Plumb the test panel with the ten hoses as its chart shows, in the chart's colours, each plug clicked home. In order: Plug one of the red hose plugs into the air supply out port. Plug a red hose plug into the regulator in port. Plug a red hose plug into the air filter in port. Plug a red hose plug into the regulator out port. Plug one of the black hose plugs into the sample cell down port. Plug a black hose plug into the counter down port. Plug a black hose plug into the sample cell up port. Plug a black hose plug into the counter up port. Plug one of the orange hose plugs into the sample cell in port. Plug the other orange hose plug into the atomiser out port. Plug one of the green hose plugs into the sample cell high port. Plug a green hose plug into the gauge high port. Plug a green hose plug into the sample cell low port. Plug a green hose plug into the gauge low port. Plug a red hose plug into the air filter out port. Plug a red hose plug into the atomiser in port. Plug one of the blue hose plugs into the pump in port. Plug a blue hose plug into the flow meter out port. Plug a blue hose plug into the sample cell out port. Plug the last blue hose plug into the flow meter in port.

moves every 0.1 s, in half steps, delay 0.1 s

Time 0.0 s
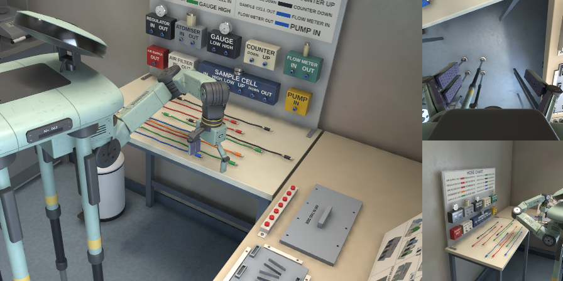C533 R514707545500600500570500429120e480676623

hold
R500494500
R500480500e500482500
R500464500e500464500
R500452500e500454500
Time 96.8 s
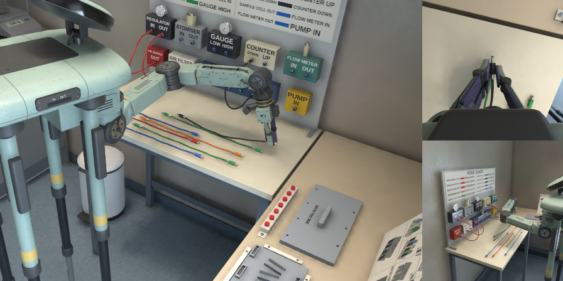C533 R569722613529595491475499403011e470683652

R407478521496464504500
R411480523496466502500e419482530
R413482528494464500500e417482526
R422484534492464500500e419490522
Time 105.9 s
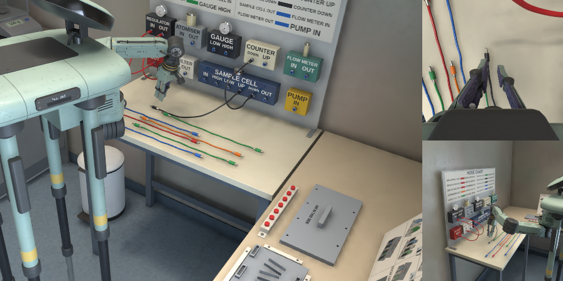C533 R463723686477596518558498581019e389669652

hold
R498500500500498500500
hold
hold
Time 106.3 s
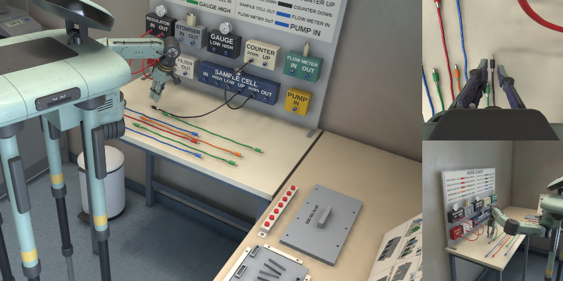C533 R459724686476596516553499585020e387670651

hold
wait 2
R500510502
R498520502
R496530502e500508502
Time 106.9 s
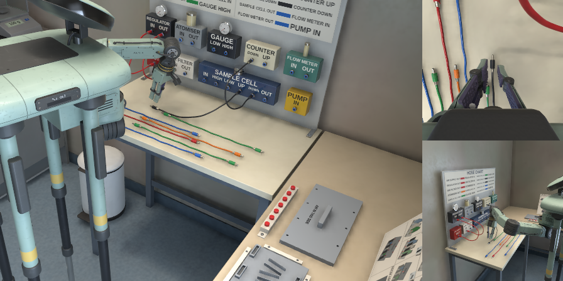C533 R459725686476596516553500585020e387670651

R496538504498500500500e498510502
R496536502e500514504
R498528500500500500500
R500522500
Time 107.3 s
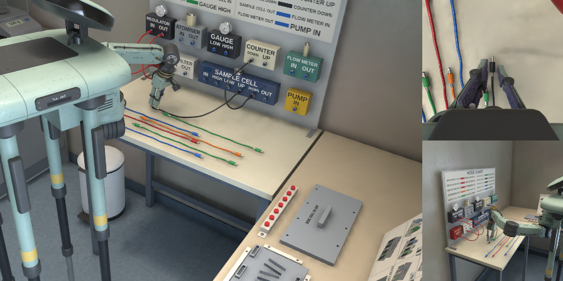C533 R458733686475596515553500585019e386673652

R500518500
R500514500
R500508500
R500504500
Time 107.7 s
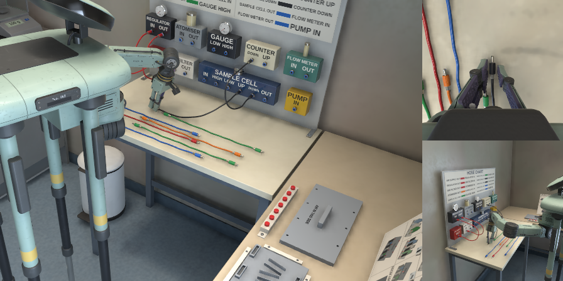C533 R458736686475596515553500585019e386675652

R500504500500500500480
hold
hold
R500504502
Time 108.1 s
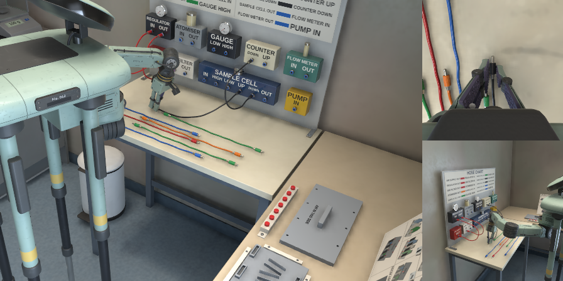C533 R458736686475596515553500585012e386675652

hold
hold
hold
hold
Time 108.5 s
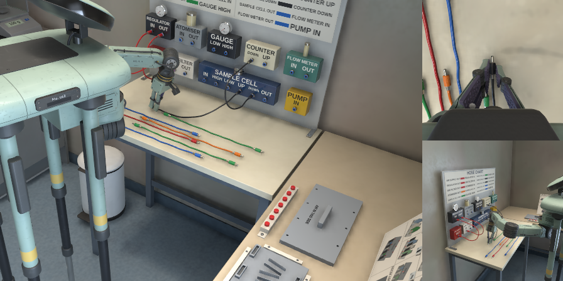C533 R458736686475596515553500585012e386675652

hold
hold
R500496502
R502486502
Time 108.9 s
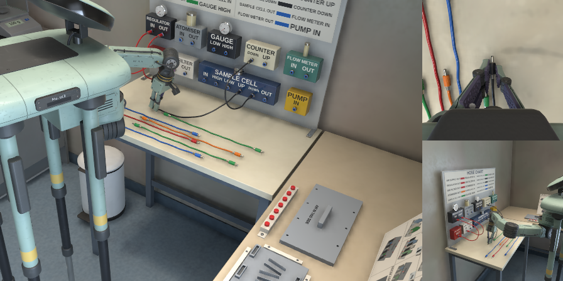C533 R458736686475596515553500585011e386675652

R504468500
R510452497500504500500
R526438495502512500500e518468499
R540432490502518500500e528462501
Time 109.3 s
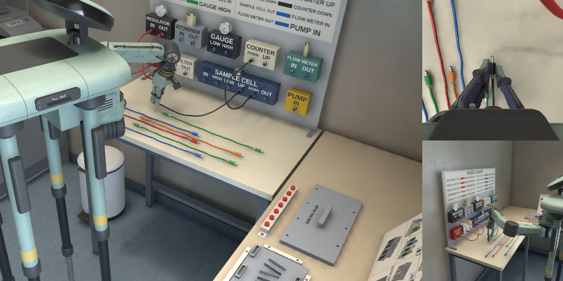C533 R460728686476596516555500583011e387672652

R557432485502524498500e536466504
R569434484502530498500e545474510
R575440482504534498500e549474510
R579442482504536498500e550474507
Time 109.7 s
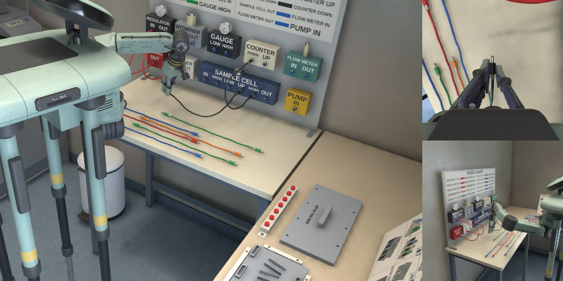C533 R473713683481596522571498571011e395665653

R583442480502538496500e552478507
R581444480502538496500e552482507
R579446480502538496500e552482505
R581444480502538496500e556482503
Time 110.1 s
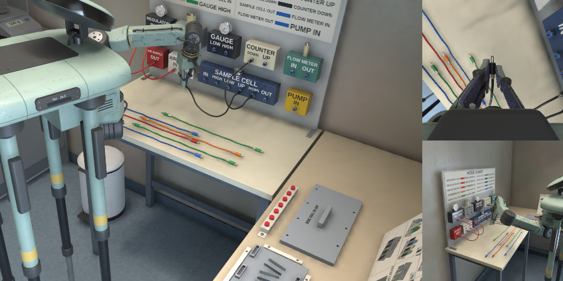C533 R490701679490595528588495548011e407660654

R583444480502538496500e558482501
R581446482502538496500e558484499
R581444480502538496500e560484497
R581444480502536496500e560486495
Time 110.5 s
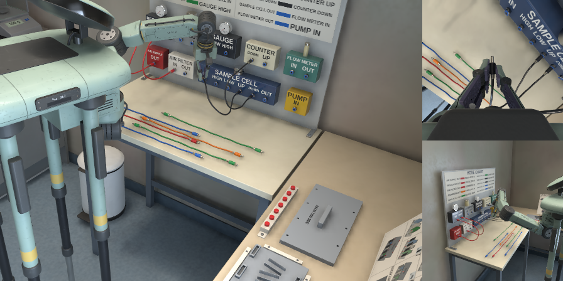C533 R509688674501595530598493520011e420656655

R581444480502538494500e562486493
R581446480500538494500e562486489
R581444480500538496500e565486487
R579450480500536496500e565488485
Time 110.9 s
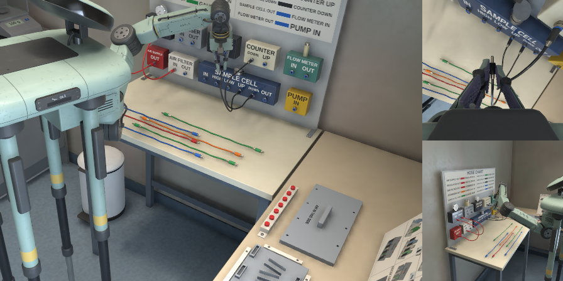C533 R529674669513595527599490488011e438652652

R581464482500536494500
R583480486500534494500
R584500492500532494500
R580518498500528494500
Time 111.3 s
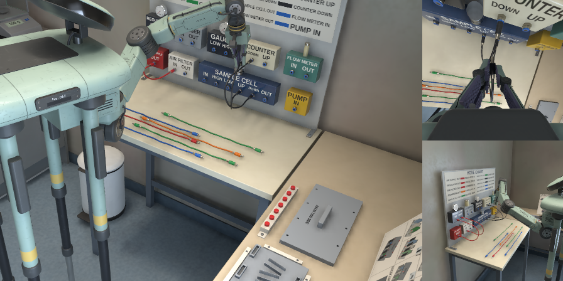C533 R547669666523595522592486464011e452653649

R572524506500524494500
R559522515500518496500e540514490
R541514522500510496500
R527506525500504498500
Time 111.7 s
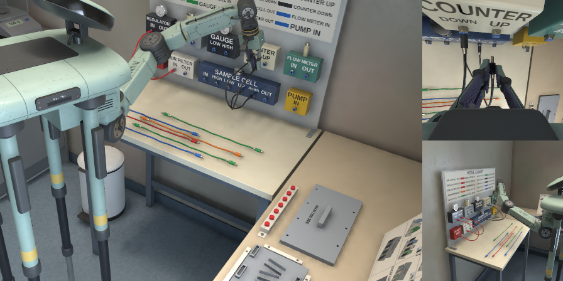C533 R560674669528594517586484451011e462656647

R515502519
R509500512500500498500
R502500506
hold
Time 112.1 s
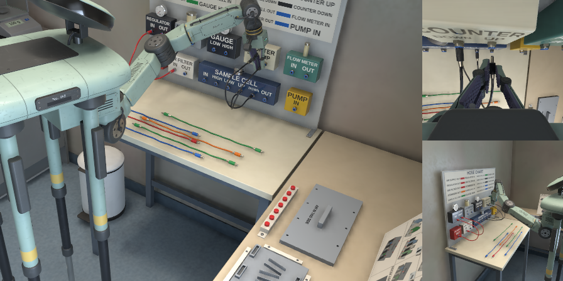C533 R562674672529594517585483450011e465657646

hold
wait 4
R502500504
R504498508500502500500
R505498510500504500500
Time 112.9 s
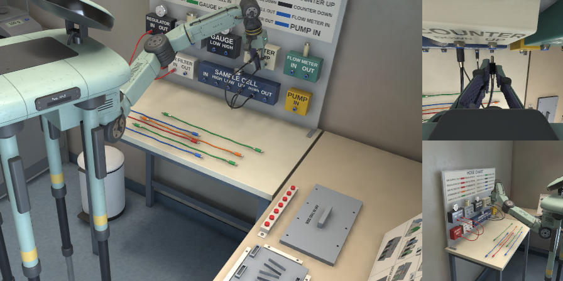C533 R562674672529594517585483451011e465657646

R505500512500504500500
R507500512
R509500512
R509500514
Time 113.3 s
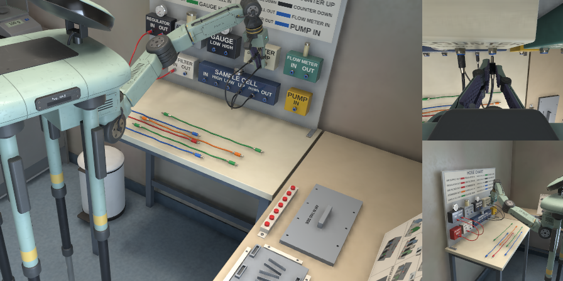C533 R563674675529594516584483449011e467657645

R509500518
R511502523504500498500
R511504527506500496500
R512504531508498494500
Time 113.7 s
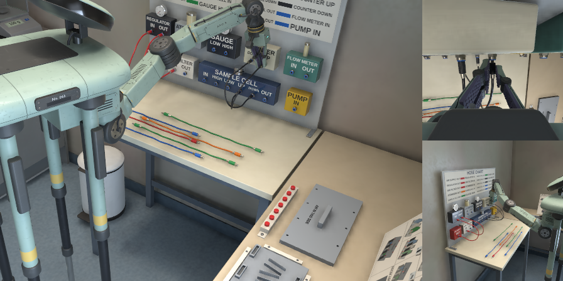C533 R565674677529595515584483448011e471658643

R512504531
hold
R511506527
hold
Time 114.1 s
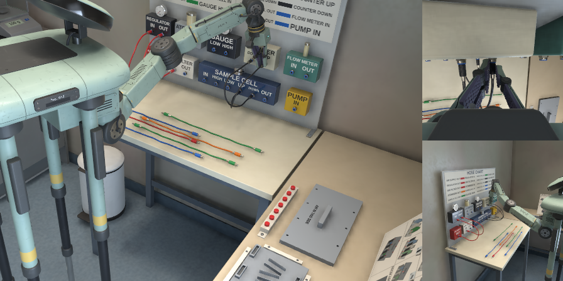C533 R565674678529594516584483448011e472658642

hold
R509504524
R507504520506498496500
R505502512504498496500
R502502506502498498500
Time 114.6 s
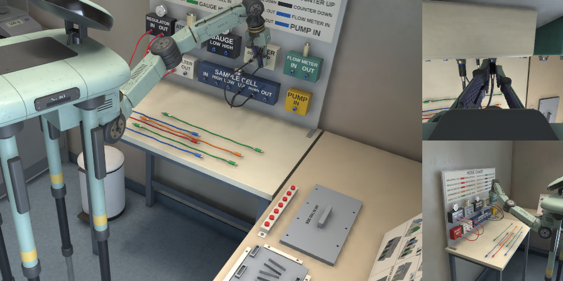C533 R565674678529594516584483448011e472658642

R500500500
R498500496500498500500
hold
hold
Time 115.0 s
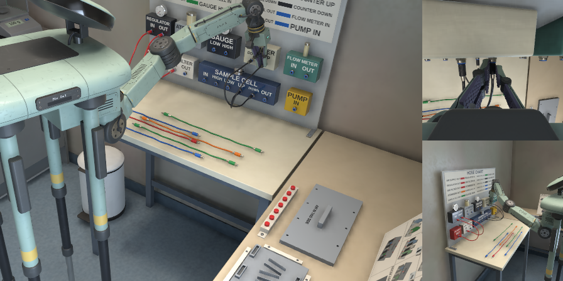C533 R565674678529594517584483449011e471658643

R498500498498500500510
R498500500498500500508
hold
hold
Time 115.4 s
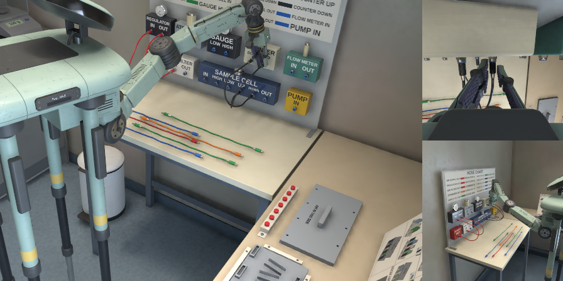C533 R565674678530594516584482449020e471658643

hold
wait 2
R500496498
R496490494
R488482491
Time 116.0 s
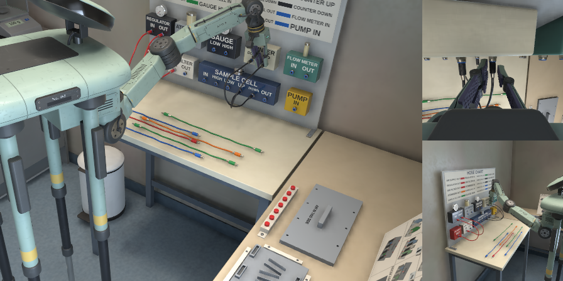C533 R565673677529594516584482449020e471658643

R475478489502496502500e476482503
R457478486502488502500e457480512
R439482485500482502500e439480521
R421492486500474502500e423486528
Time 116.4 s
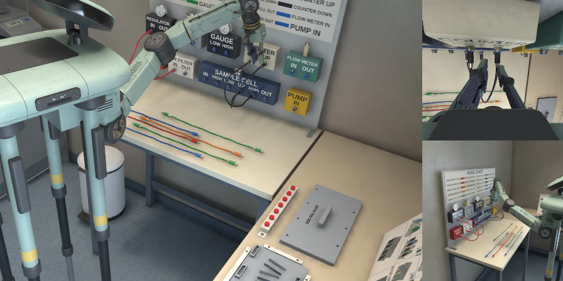C533 R558669674528594519587484454020e465655644

R407498487500468504500e415488528
R399504487500464506500e415490522
R401508489500464506500e421492516
R403522489500464506500e421498514
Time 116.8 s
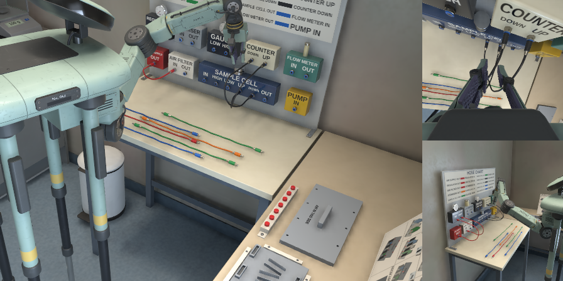C533 R538669671520595526596486476020e447652650

R405532489498464504500e421500512
R407544491498464504500e422504510
R409554491498462504500e426510508
R411560490496462504500e428514506
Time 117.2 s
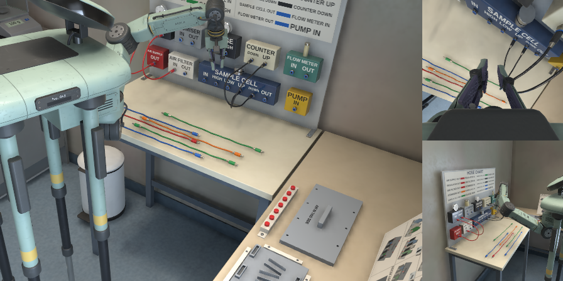C533 R518677669510595530599488502020e429652653

R412560492496464504500
R412560492498464504500
R414558492498462504500
R415558490496462504500e436514493
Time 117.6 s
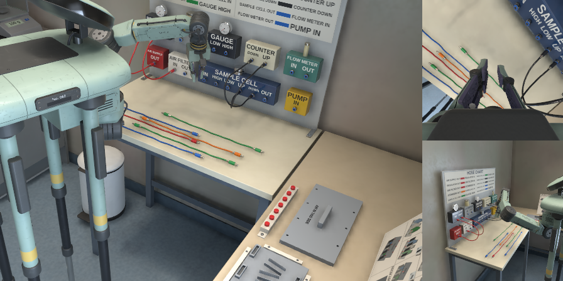C533 R498690667500595531595490529020e413655653

R413560490496464504500e433514489
R411560490496464504500e431516487
R413560490496464502500e431518483
R417558490496464502500
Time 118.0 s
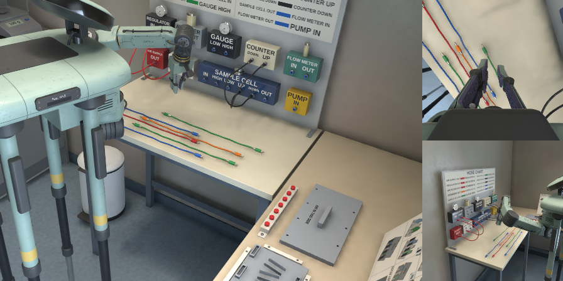C533 R477704665489596527582493557020e394660650

R419556490496464504500
R423556490496464506500
R429554492496464506500
R437548491496468504500
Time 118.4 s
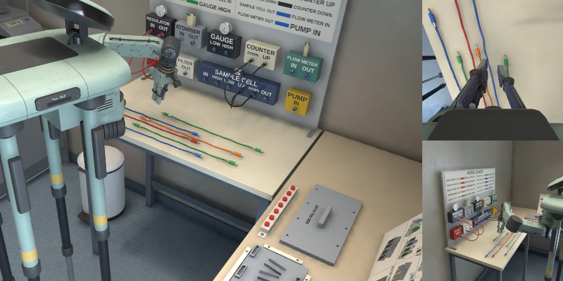C533 R460717663480596520563497578020e383664646

R448540493496474504500
R464528494496480502500
R480518495498488502500
R490508499
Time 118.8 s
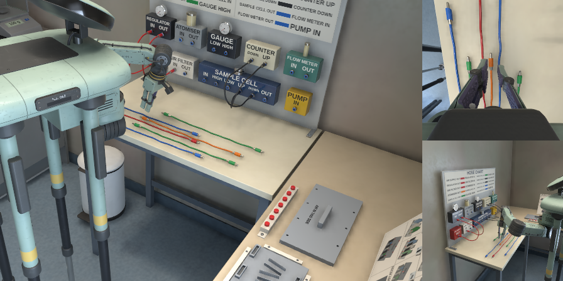C533 R452724661475596515550500586020e377667644

hold
hold
hold
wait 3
R506510498502500496500
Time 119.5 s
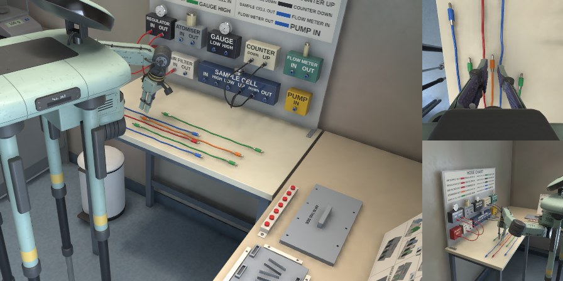C533 R451724661475596515550500586020e377667644

R512522493506500492500e492508498
R516536491507500488500e488518499
R515540489507500486500e486526499
R512536491505500490500e486520499
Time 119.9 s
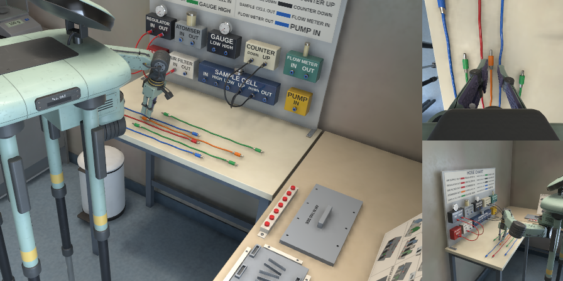C533 R454729660481596519550493586020e376669643

R504528496
R502518500
R502512502
R498506504500502500500
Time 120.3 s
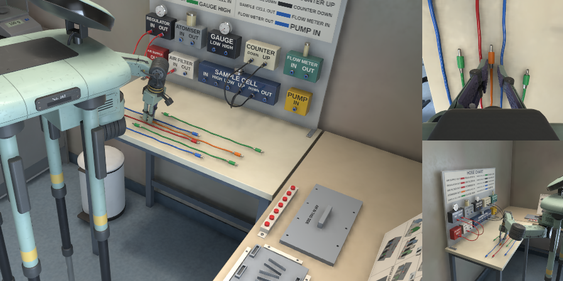C533 R455735659484597521550490586020e374672644

R494502506
R486500509500502498500
R483500511
R484498509
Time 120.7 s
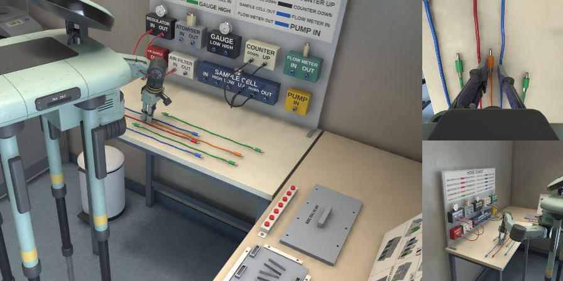C533 R453736661485597521551490585019e373674643

R488498507
R494500504
hold
hold
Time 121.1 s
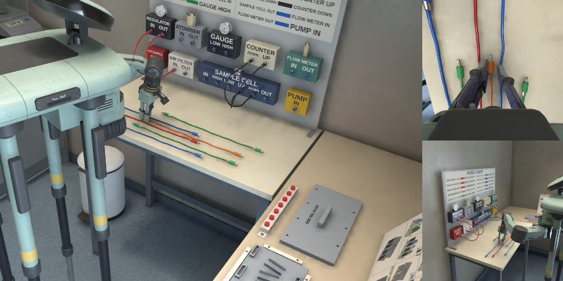C533 R451735662485597521551489585020e370674641

hold
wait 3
R500500500500500502500
R500502500
hold
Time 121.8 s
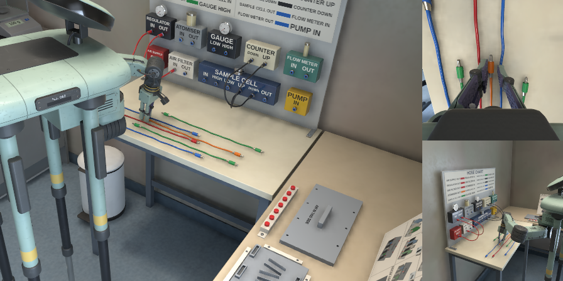C533 R451735662484597521551490585020e370674641

R500502498500500500480
R500502498
R500504500
hold
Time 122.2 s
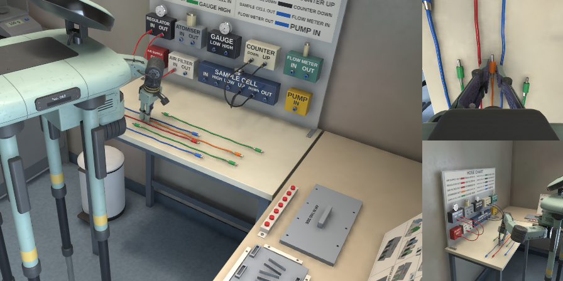C533 R451736662484597521551490585012e370674641

hold
hold
hold
R500496500
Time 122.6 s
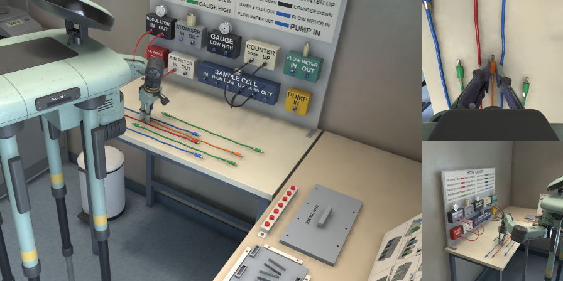C533 R451736662484597521551490585012e371674641

R500486500
R502472502500502500500
R504462504500506500500
R510458507498512502500
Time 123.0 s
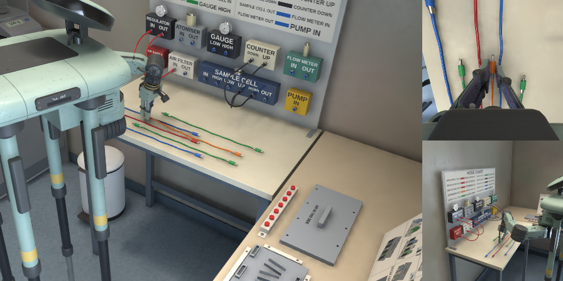C533 R451731662485597521553490584011e371672641

R517462511498520502500
R525470519498528502500e516490509
R529480525498532502500e519494513
R535484528498536502500e523502519
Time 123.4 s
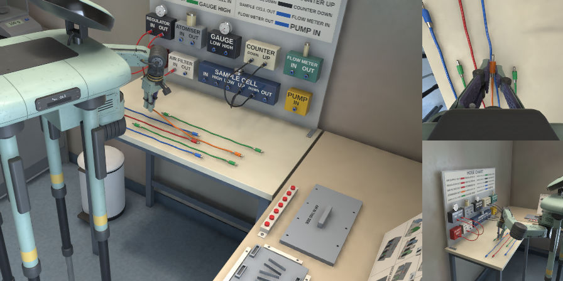C533 R456724666487597522568492573011e374670643

R540486530498538500500e525504519
R542488532500538500500
R542488532500536502500
R542490530500536502500
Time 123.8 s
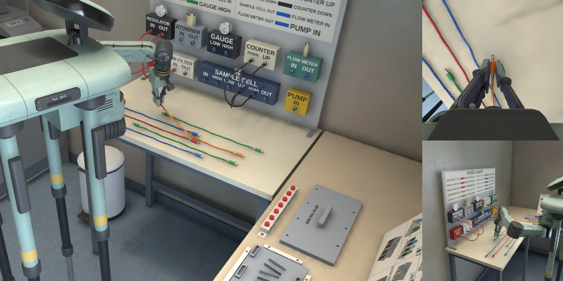C533 R464721672492597524584494554011e379671646

R542490530500536502500
R540488532500536502500
R540488532500536502500
R540488530500536500500e531500514
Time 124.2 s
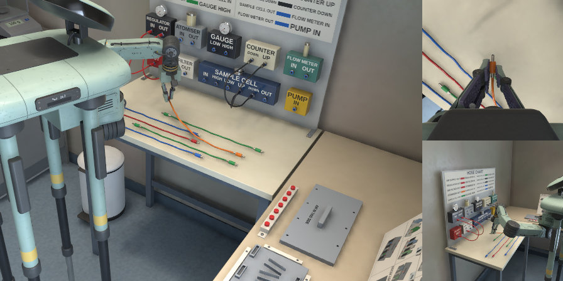C533 R473719679497597524596496529011e386672651

R542490532500536500500e529498513
R540490532500536502500
R540490532500536502500
R542490532502536502500
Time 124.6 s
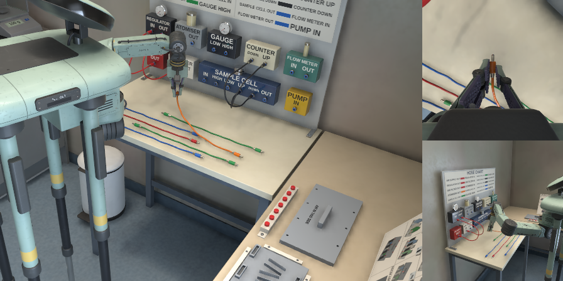C533 R482716686502597524600497502011e392673654

R540490532502536502500
R540492532502536502500
R540492532500536500500e531502510
R540490530500534500500
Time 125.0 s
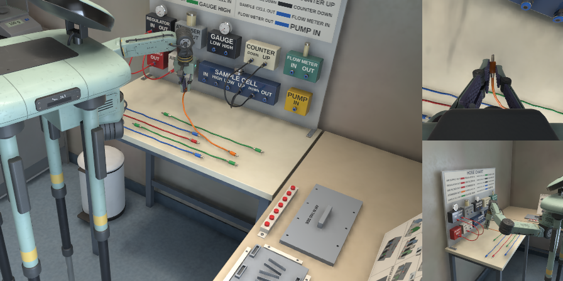C533 R491715693507597523597499475011e400675658

R540490532502534502500
R536494532502528502500
R532496532502520500500
R526496533502512500500
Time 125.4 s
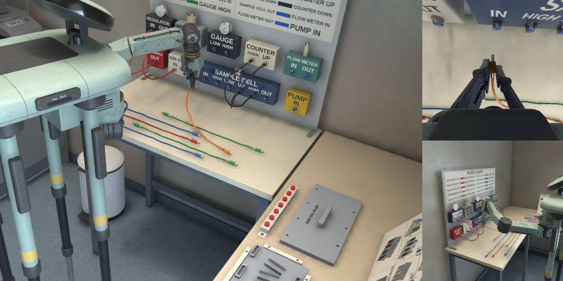C533 R499713700511597521588500453011e408675660

R519498529
R513500519
R507500512
R502498506
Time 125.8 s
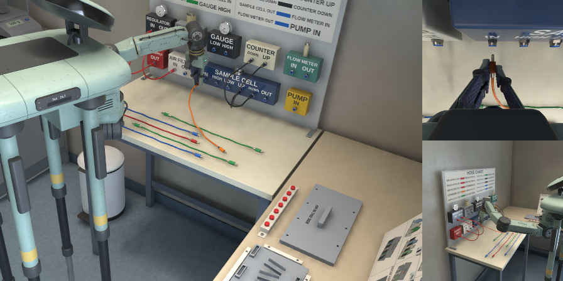C533 R503713705512597521587501450011e414676661

Re498494498
hold
hold
hold
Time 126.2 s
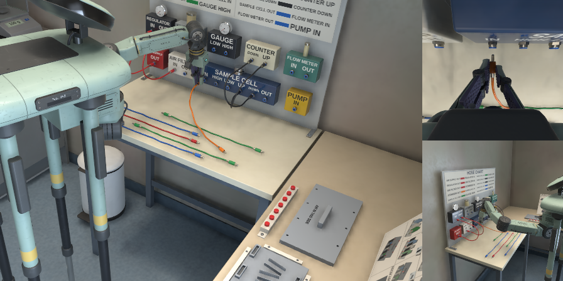C533 R503712706512597521587500450011e414675661

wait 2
R502500502498500500500
R504500506
R505500510498500500500
R505500510
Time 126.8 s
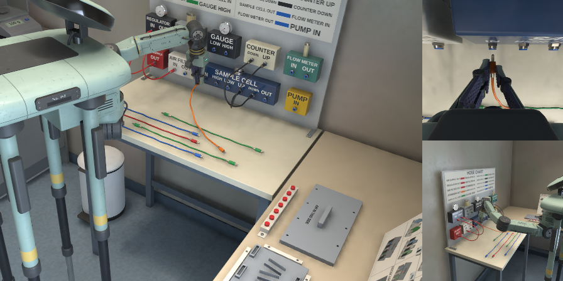C533 R503712707512597520587500450011e415675661

R507500512
R509500512
R509500514
R509502516
